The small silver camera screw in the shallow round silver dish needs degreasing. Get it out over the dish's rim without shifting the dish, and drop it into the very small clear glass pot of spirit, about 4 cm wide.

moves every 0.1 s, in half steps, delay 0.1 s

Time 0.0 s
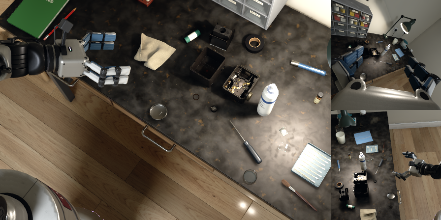C568 R454741382589541520535468412120e382656313

hold
R500504500
R500514500e500516500
R500530500e499532498
R500546500e500546500
R500556500e502548506
R500556500e503548507
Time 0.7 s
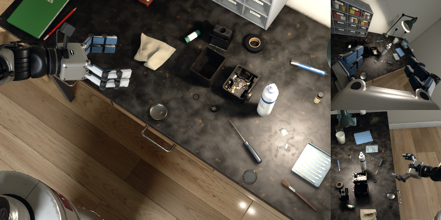C568 R454747382589541520535468412120e382661313

R500550500e501546504
R500544500e499544498
R499546498e499546498
R500546500e499546498
R500548500e500546500
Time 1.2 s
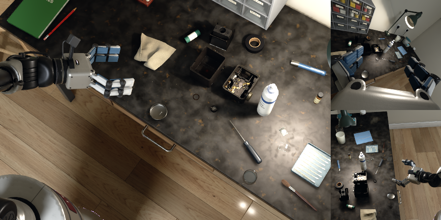C568 R454759382589541520535468412120e382673314

R500546500e500546500
R500542500e499544498
R500534500e499542492
R500522500e498530490
R500508500
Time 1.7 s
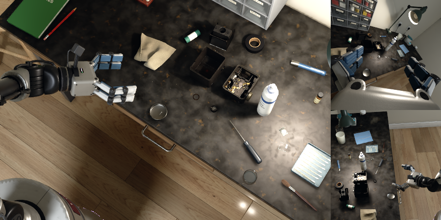C568 R454770382589541520535468412120e382684314

hold
hold
hold
hold
R503508501497500503500
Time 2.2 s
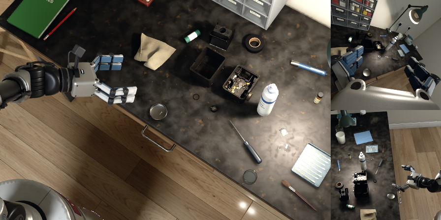C568 R454771382589541520535468412120e382686313

R508518503495500508500
R517538506489498517500
R525556510485496527500
R529570508481492533500
R530572510484490536500
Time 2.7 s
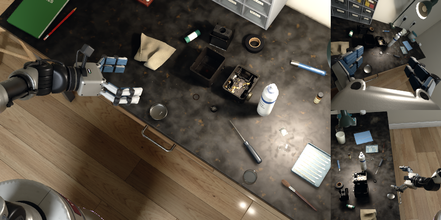C568 R457778382584552518539466414120e384687315

R527574509488486537500
R526572507492484535500
R526574505495482536500
R523574504500478534500
R523576504506476532500
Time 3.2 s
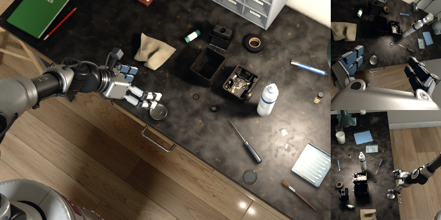C568 R464796384562576520558473423120e394690320

R520574501510474526500
R515554501511480517500
R508534499510486509500
R502520499506492504500
R502520499505492502500
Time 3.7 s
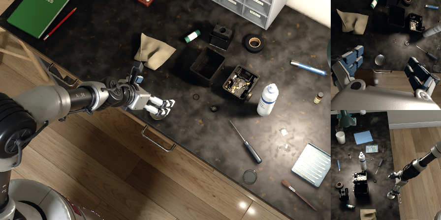C568 R468811385541584535575490434120e406695322

R502522499504492505500
R499526496505492507500
R497524499506492504500
R502526499509490501500
R506534498515488499500
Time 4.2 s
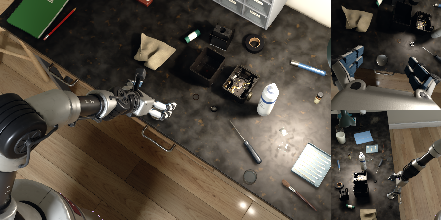C568 R468817385535584541580496440120e411698323

R505538496516488496500
R503530497511490496500
R499516498507494495500
hold
hold
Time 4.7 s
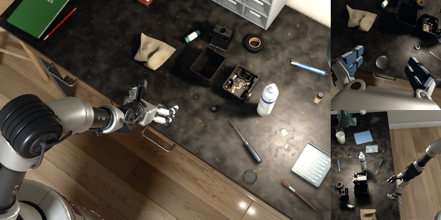C568 R469824384533579552584500446120e417702324

hold
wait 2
R503508503498500501460
R508516503498502501460
R510526505496504501460
R510530505497506503460
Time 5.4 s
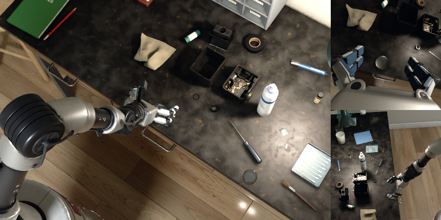C568 R470825385533579551584500446117e418703325

R511532506497506503460
R510532505498506501460
R508528503498504501460
R503524501498504501460
R503514501498504501460
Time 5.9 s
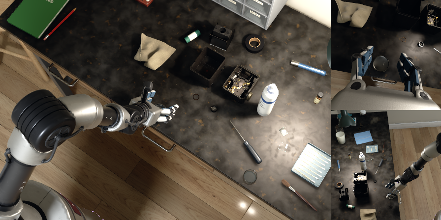C568 R472833386534581548582500442074e422708329

R502510499498502501464
hold
R500502500500500500500
hold
hold
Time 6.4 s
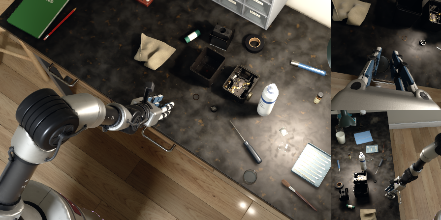C568 R472835386534582547581500441029e423710330

hold
R500500500500500500481
hold
hold
hold
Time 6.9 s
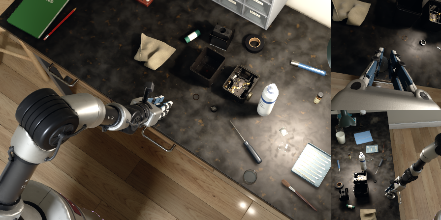C568 R472835386534582547581500441018e423710330

hold
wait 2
R500502500
R501506502
R499512503
R498516501
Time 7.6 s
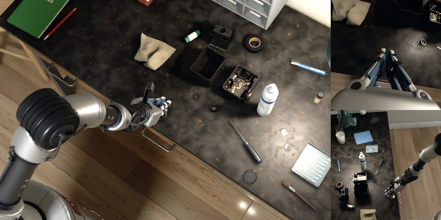C568 R472836386534582547581500441010e423710331

R500516500
R500514500
R500512500
R499512498
hold
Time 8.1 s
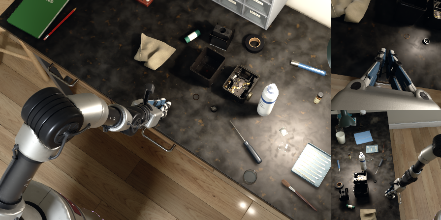C568 R472839386534581547581500441010e424713332

R500508500
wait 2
R500508500500500500496
hold
R500508500500500500496
hold
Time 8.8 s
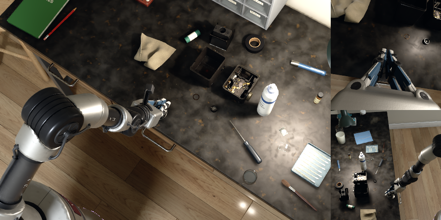C568 R472839386535581547581500441005e424713332

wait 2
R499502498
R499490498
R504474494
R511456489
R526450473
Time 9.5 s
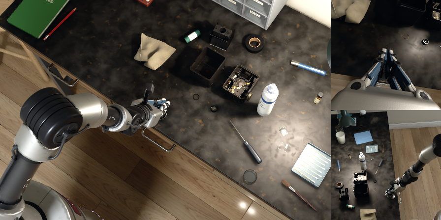C568 R472837386534581547581500441005e423711331

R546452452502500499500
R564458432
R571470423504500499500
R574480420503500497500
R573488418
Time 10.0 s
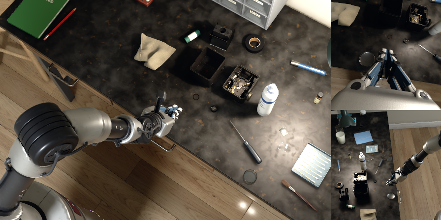C568 R484826374535580548581500441003e425705319

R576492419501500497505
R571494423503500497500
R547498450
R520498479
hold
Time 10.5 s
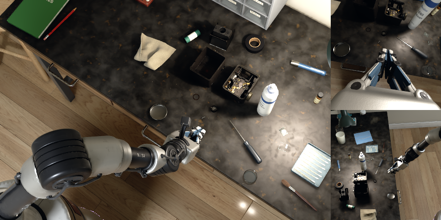C568 R501824355537578550581500441003e433707307

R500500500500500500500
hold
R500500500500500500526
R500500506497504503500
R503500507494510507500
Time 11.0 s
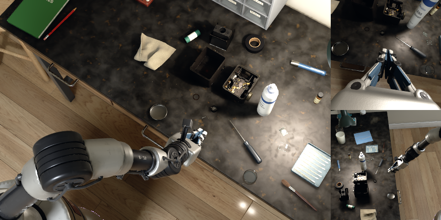C568 R501824355536578550581500441004e433707307

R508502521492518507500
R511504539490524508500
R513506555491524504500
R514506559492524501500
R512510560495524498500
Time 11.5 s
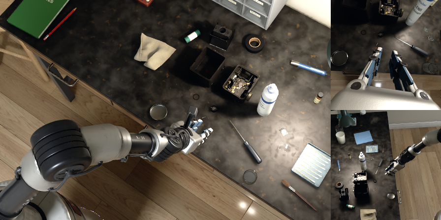C568 R503825362539583539571500430029e432708314

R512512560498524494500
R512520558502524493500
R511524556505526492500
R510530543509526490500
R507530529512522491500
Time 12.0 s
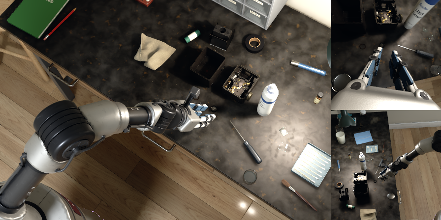C568 R506830376549582529555496417029e431714326

R504526516510516494500
R501518508507512497500
R499510503504506499500
hold
hold
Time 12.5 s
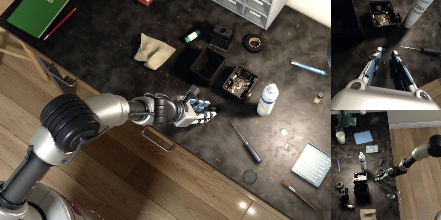C568 R506835380556578527544500410029e432719331

hold
hold
R500500500500500500481
hold
hold
hold
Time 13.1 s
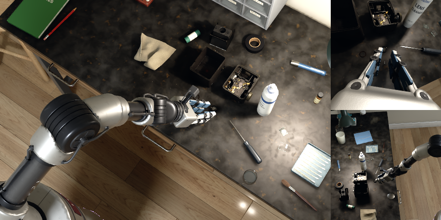C568 R506835380556578527544500410022e432720331

hold
hold
hold
R501502497
R502506495
R502512495
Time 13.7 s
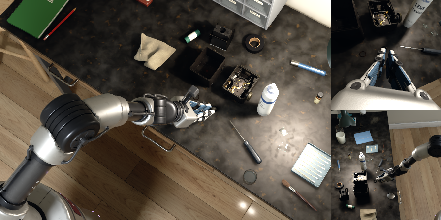C568 R507836380556578527544500410010e432720331

R502516499
R501516502
R500514500
R500514500
R500512500
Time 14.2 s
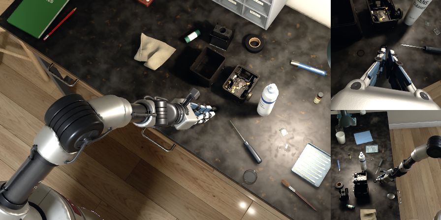C568 R507839379556578527544500410010e433722332

hold
hold
R500508500500500500495
R500508500500500500495
R500508500500500500495
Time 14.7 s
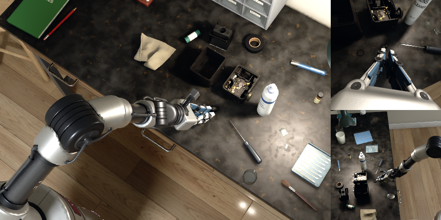C568 R507840379557577528544500410010e433722332

hold
R500504500
R500492500
R499478498
R502460495500502500500
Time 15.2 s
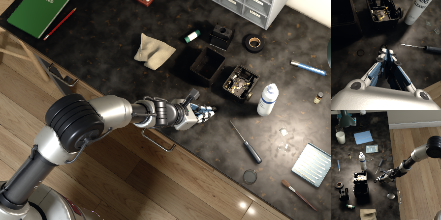C568 R507839379557578528544500410005e433722332

R509452486500506500500
R521450471500518500500
R531456454500528500500
R537466441500534500500
R543476434500536500500
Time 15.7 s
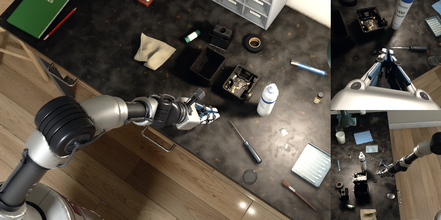C568 R511828372560577520531500405005e430715328

R544486430499538498500
R545490429499538498500
R544496430499536498500
R546496431499536498500
R538500438500532500500
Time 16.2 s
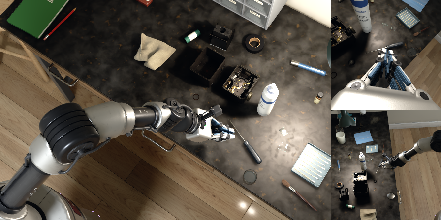C568 R522825355564577501501500400005e433715324

R533498451500526500500
R523498465499518498500
R515500477499512498500
hold
hold
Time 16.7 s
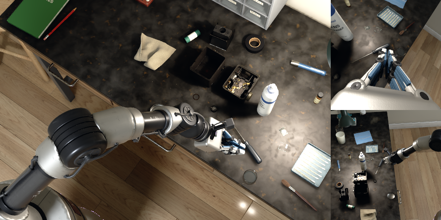C568 R529824345563577489483500401005e437718322

hold
hold
R500500500
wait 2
R509500486
R523502470
R535504452
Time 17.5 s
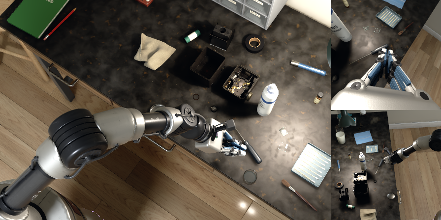C568 R530824344563577489483500401005e437718322

R540506444
R543508440
R542514441
R532520455
R520522473
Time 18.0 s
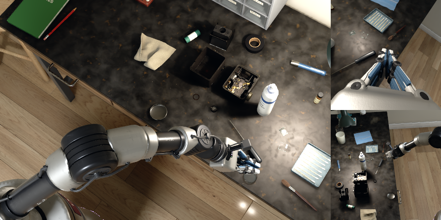C568 R540827330563577489483500401005e443721315

R508522488
R505516496
R502508499
hold
hold
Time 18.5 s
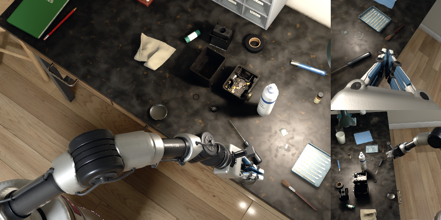C568 R542831327563577489483500401005e446724313

hold
R500500500500500500507
hold
hold
hold
hold
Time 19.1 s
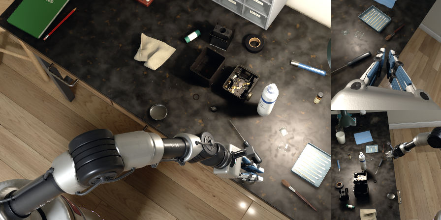C568 R541831327563577489483500401013e446724313

R500496500
R500492500500500500540
R498476501500500500540
R496460500500500500540
R492440501500500500540
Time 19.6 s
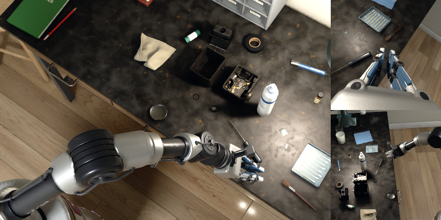C568 R541829327563577489483500401018e445723313

R486430503498500501540
R484428504500500500538
R482436505
R485454501
R490468502
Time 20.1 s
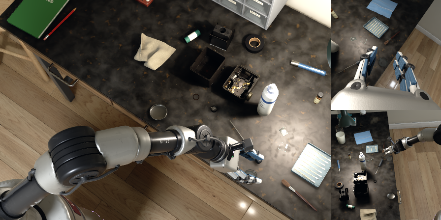C568 R538813328564576489483500401061e438713311

R494484502
R496492501
R498496501
hold
hold
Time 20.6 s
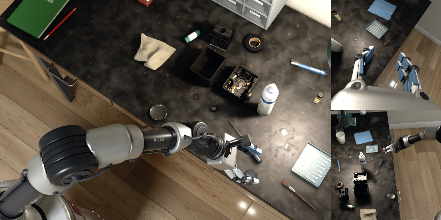C568 R537808328563577489483500401072e435710311

hold
hold
hold
hold
hold
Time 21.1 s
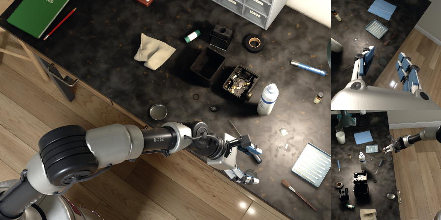C568 R537808328563576489483500401072e435710310

hold
hold
hold
hold
hold
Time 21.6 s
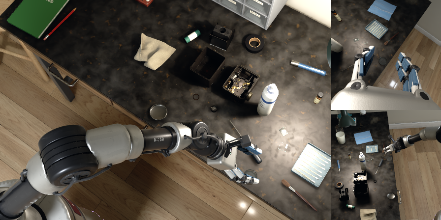C568 R537808328563576489483500401072e435710311

done
